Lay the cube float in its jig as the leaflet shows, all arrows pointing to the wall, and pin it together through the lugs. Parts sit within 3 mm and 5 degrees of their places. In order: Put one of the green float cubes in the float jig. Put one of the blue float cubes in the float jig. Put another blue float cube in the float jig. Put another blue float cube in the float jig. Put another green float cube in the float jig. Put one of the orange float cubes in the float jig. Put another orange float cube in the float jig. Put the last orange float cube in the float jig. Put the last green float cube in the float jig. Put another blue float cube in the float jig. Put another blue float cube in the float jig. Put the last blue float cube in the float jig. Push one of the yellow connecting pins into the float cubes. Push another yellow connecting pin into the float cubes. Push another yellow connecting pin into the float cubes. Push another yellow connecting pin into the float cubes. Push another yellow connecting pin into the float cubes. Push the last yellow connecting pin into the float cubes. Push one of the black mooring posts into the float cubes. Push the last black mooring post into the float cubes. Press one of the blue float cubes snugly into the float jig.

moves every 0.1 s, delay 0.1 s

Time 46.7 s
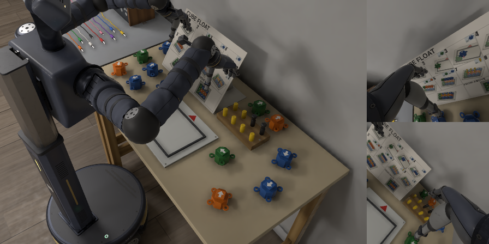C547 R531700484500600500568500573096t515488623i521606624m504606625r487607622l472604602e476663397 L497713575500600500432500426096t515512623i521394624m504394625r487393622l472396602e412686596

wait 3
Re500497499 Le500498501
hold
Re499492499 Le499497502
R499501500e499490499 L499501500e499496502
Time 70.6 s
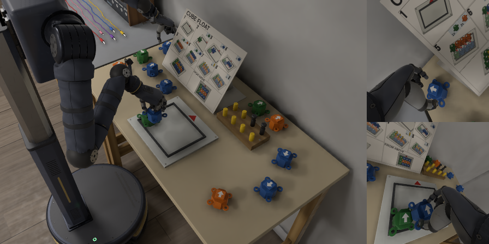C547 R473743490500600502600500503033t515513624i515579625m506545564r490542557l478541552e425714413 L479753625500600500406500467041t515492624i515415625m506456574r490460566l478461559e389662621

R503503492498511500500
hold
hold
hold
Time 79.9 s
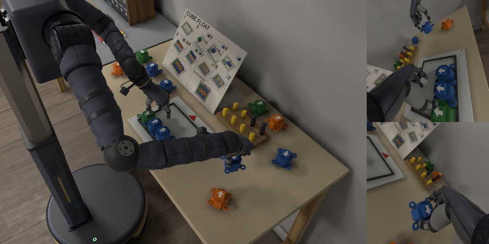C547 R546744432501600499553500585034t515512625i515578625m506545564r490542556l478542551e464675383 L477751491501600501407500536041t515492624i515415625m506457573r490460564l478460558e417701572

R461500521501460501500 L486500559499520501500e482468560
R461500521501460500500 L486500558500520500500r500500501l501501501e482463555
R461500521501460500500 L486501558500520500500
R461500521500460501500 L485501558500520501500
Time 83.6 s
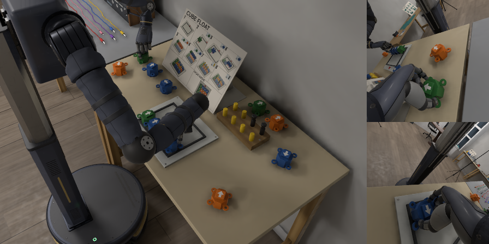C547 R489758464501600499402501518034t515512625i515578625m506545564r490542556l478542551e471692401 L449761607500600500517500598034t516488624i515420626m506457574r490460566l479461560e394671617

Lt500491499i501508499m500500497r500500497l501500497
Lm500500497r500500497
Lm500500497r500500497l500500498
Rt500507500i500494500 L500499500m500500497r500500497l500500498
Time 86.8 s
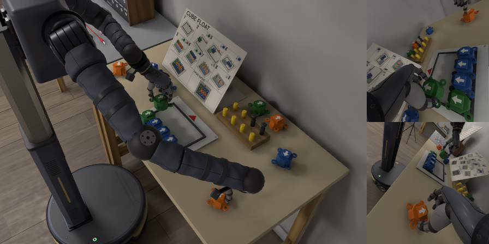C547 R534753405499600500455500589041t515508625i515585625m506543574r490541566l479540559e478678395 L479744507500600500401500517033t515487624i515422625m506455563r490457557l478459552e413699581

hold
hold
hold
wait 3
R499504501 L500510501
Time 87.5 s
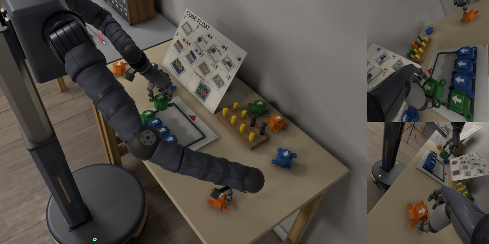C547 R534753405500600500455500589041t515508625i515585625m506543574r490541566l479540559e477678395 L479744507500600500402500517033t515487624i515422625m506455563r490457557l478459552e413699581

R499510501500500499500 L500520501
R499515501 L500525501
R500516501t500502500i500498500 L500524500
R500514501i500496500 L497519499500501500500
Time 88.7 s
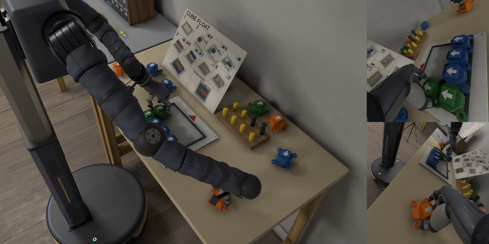C547 R534762406500600500455500589036t515510625i515579625m506543574r490541566l479540559e480682400 L477759506500600500402500518033t515487624i515422625m506455563r490457557l478459552e408704578

Rt501508499i501491499m500500497r500500497l501500497
R499499500t500509499m500500497r500500497 Lt500493500i501506500
R499495500m500500497l501501498 L500499500t500498500i500502500
R500488501m500500497r500500497l500500498 Lt500501500i500499500
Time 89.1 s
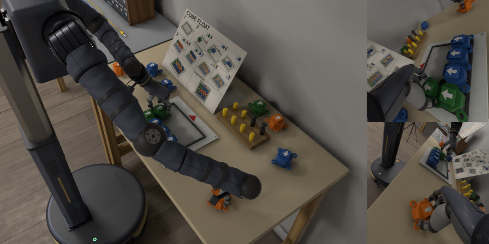C547 R534762406500600500455500589034t515512624i515577625m506544570r490541562l479540556e480682400 L477759506500600500402500518033t515487624i515422625m506455563r490457557l478459552e408704578

R499476503500501500500 L499498500t500502500i500498500e503497501
R496467507500502501500t500508500m500500497r500501497l500500498 L499497500t500503500i500497500
R490464518500504500500 L500494500t500504500i500496500
R484468531501506500500 L500490500i500496500m500500501r500500501l500500501
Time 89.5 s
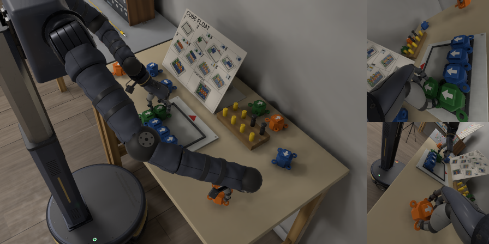C547 R533753407500600500456500590034t515512624i515577625m506544567r490541559l479540554e475678393 L477759506500600500402500518037t515489624i515419625m506455563r490457557l478459552e409703579

R478479543501509500500m500501498r500501498l500501498 L499484501t500501500i500497500m500501505r500500503l500500503
R475491550501511500500e481485480 L498482503500501500500m500500506r500502505l500501503
R473497553501511501500e485489486 L495487508500506500500m500500506r500501503l501502505
R474499554501511501500 L490495515500512500500m500500506r500503504l501502504
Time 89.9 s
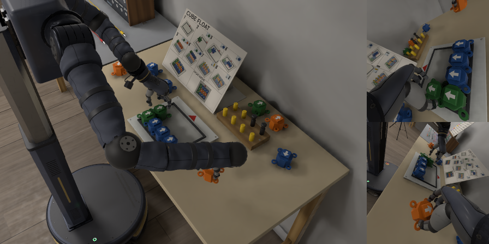C547 R525744424500600499467501595034t515512625i515577625m506544564r490542557l478541552e466670381 L476752507500600500402500519041t515492624i515415625m506456567r490458559l478459554e410701580

R474500553501511500500 L480499528500523500500r500501504l501501504
R474500553501512499500 L471500540500532500500m500500503r500502503l500500502e483461556
R474499553501512499500 L467500546499537500500r500500502l500500502
R475499552501511500500 L467500547499539501500m500500501r500500502l500500501
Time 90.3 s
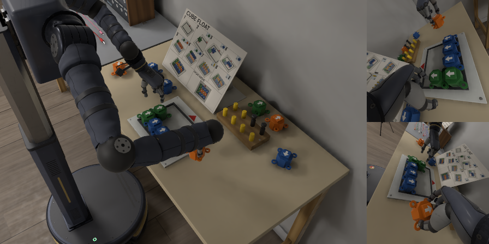C547 R513744447500600499484500599034t515512625i515577625m506545564r490542557l478541552e462669379 L468751518500600501413500549041t515492624i515415625m506456573r490460564l479461559e405691598

R479500543501509500500 L472500540499533501500
R484500534501507500500 L479499532499526501500
R486500529501507500500 L481500528500523501500
R486500529501506499500 L482500528500522500500
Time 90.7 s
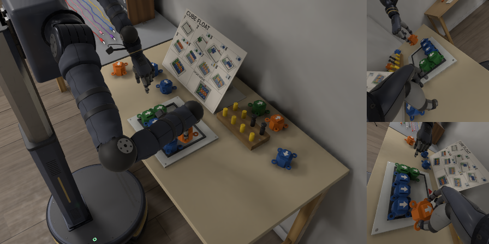C547 R503743466499600500497500600034t515512625i515577625m506545564r490542557l478541552e462673381 L456751535500600500447500585041t515492624i515415625m506456574r490460566l478461560e402668614

R486500529500506499500 L482500528500521500500e491484509
R486499529500506500500 L482500528500521501500e477504509
R485499529500506500500 L480500527500523501500e472514507
R483500532500507500500 L475501534500529500500
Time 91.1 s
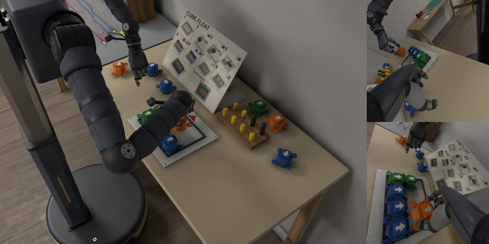C547 R497743479500600500507500600034t515512625i515577625m506545564r490542557l478541552e462682386 L448751547500600500477500597041t515492624i515415625m506456574r490460566l478461560e398661619

R482501534500507500500 L470501542500535500500
R487501527501505500500 L467500547500539501500
R493501515501503500500 L466500549501540501500e492492504
R497500506 L469502545501537500500e495489504
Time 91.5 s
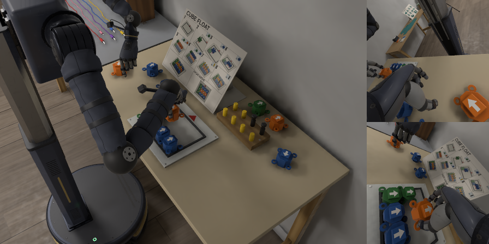C547 R490744492500600500516500599034t515512625i515577625m506545564r490542557l478541552e459694394 L435751564501600499526500596041t515492624i515415625m506456574r490460566l479461560e388662621

R499500501 L473504539501533501500
L481504528501523501500
L490504515501513501500
L496503507
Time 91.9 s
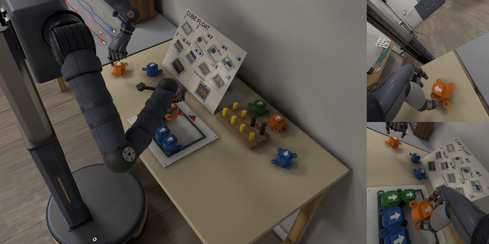C547 R490744494500600501517499599034t515512625i515577625m506545564r490542557l478541552e459695396 L424752580500600499565501576041t515492624i515415625m506456574r490460566l479461560e385659623

L499501502501502500500
hold
L500500500
hold
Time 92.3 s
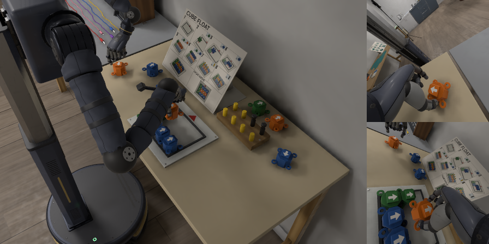C547 R490744494500600501517499599034t515512625i515577625m506545564r490542557l478541552e459695396 L422753583500600500571500571041t515492624i515415625m506456574r490460566l479461560e385659623

hold
R500510501499501500500t501509499i500492499 L500505500
R500521502 L500510500
R500527501 L500514500
R498527500 L501516501
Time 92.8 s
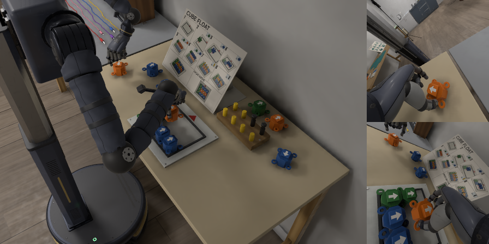C547 R490749494500600500518500598034t515512624i515577625m506545564r490542557l478541551e458697397 L422755582500600500571500571041t515492624i515415625m506456574r490460566l479461560e386660622

R493521501 L500514500t500495500i500505500m500500499r500500499l500500499
R489512502 L500510500t500497500i500503500m500501500r500499500l501500500
R489507502 L499506500t500495500i500505500m500500501r500500501
R491505502 L500503500t500496500i500505500m500500501r500500501
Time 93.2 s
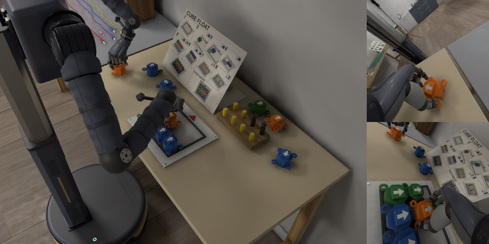C547 R487758495500600500518500598034t515512624i515577625m506545564r490542557l478541551e454700398 L423761583500600500571500571036t515489624i515418625m506456574r490460566l479461559e387664621

R495504501
R499503500 Lt500499500i500502500m500500499r500500499
L500500500t500494500i501506500m500500497r500500498l500500498
Lt500493499i501508499r500500497l500500497
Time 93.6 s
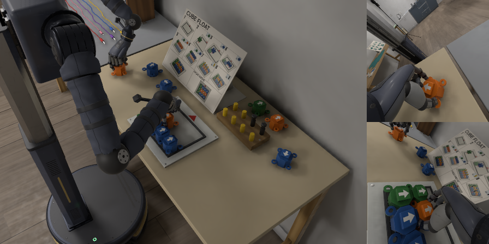C547 R485760495500600500518500598034t515512624i515577625m506545564r490542557l478541552e452701399 L423761583500600500571500571034t515487624i515420625m506456575r490460566l479461560e388664621

Lt501491499i501509499m500500497r500500497
Lm500500497r500500497l501500497
R500500500t500506500i501494500 L500499500m500500497r500500497
Rt500502500i500498500 L500495500m500500497r500500497l500500498
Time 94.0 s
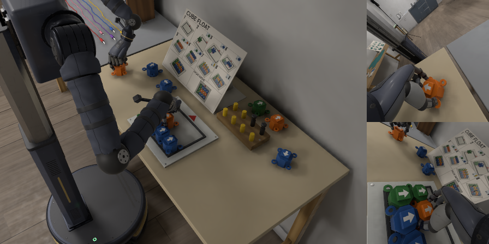C547 R485760495500600500518500598034t515512624i515577625m506545564r490542557l478541552e452701399 L423761583500600500571500571033t515487624i515421625m506456571r490460563l479461557e388664621

R500499500t500499500i500501500 L500488499m500500497r500500497l500500498
R500498500t500498500i500502500 L502475497500498500500e496486505
R500497500t500497500i500503500 L506465492500494500500m500500497r500499498l500499498e496481506
R500494500t500496500i500504500 L515465479500487500500
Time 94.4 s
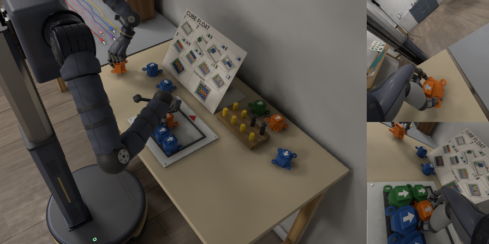C547 R485760495500600500518500598037t515510624i515579625m506545564r490542557l478541552e453701399 L423756582500600500570500571033t515487624i515421625m506456567r490460559l479461554e386661622

R500490499i500506500m500499505r500498503l500499502 L524472467500480501500
R501484499t500499500m500500506r500498506l501498505 L532484458500474501500t500491499m500499498r499499499l500499499
R503479498t500501500m500500506r500500505l500499504 L536495452500470500500e520507493
R510484492m500500506r500500503 L536500450500469499500e523508491
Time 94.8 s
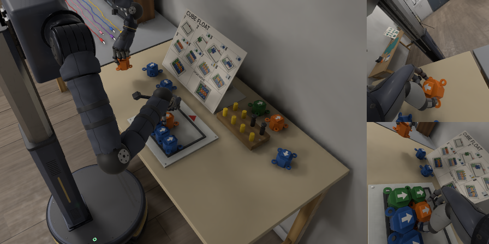C547 R485756495500600500518500598042t515507624i515584625m506544566r490541558l478540553e454699398 L431744572500600501552500585033t515487624i515421625m506456565r490459558l479460553e389658622

R518492484r500500502l500500502 L536500451499469499500r500499499e524507490
R529497475r500500502e510481486 L537500450499469499500e527506488
R538500467m500500501r500500502 L537500451500469499500e532503485
R541501465r500500502l501500502 L534500453500471499500e534500483
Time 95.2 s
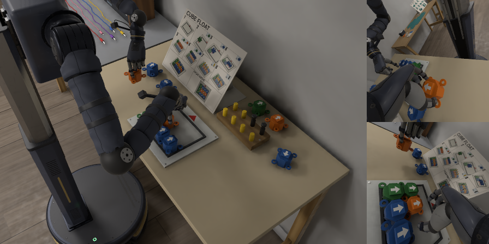C547 R491750490500600500518500598042t515508624i515585625m506544573r490540563l478539557e458693393 L447744550499600501508500600033t515487624i515421625m506455563r490458557l478459552e400661618

R540500466r500500502 L532500457500473499500e532502481
R539499467 L531501457499474499500e522520479
R539500467r500500501l500500501 L532500456499473498500e513540475
R538500467 L534500455500471498500e513546468
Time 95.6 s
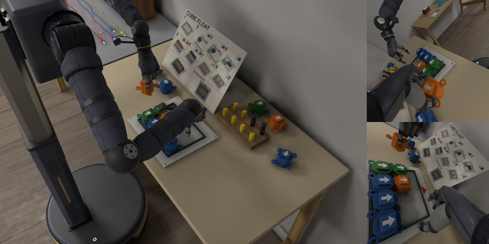C547 R511750473499600500518500598041t515508624i515585625m506544574r490541565l479539559e463683388 L464744528498600500461499592033t515487624i515421625m506455563r490458557l478459552e413664609

R536499469 L536500453501469499500
R529499475 L538500450501468499500
R517501484 L538500450500468498500
R508500493 L537500451500469498500
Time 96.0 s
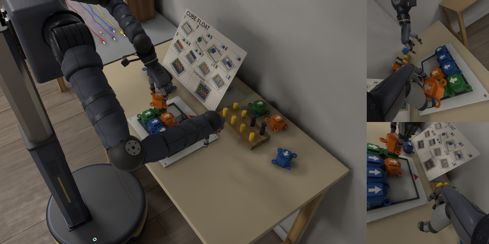C547 R526750460499600500518500598041t515508624i515585625m506544574r490541566l479539559e466681388 L479744507498600500425499566033t515487624i515421625m506455563r490458557l478459552e421683592

L535500453501470499500e521520432
L530500459501474499500e518510437
L522500470501481498500e511505452
R500500500 L513501483501488499500
